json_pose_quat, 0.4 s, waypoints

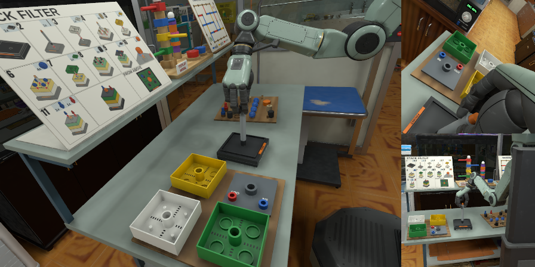R 576 284 184, 0 -9 -100, -6 99 -9, 11, tips 19 40 148, 31 67 150, 8 73 149, -13 49 73. Base. Camera 316 914 494, 50 -70 -50, -85 -52 -12
{"arm": {"position": [0.576, 0.284, 0.184], "rotation": [0.000, 0.028, -0.999, 0.045], "gripper": 0.011, "thumb": [0.019, 0.040, 0.148], "index": [0.031, 0.067, 0.150], "middle": [0.008, 0.073, 0.149], "ring": [-0.013, 0.049, 0.073]}, "base": [0.000, 0.000, 0.000]}

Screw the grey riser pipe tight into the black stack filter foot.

{"arm": {"position": [0.576, 0.283, 0.185], "rotation": [0.011, -0.288, -0.957, 0.041], "gripper": 0.000, "thumb": [0.021, 0.051, 0.145], "index": [0.030, 0.061, 0.148], "middle": [0.008, 0.067, 0.147], "ring": [-0.013, 0.050, 0.069]}}
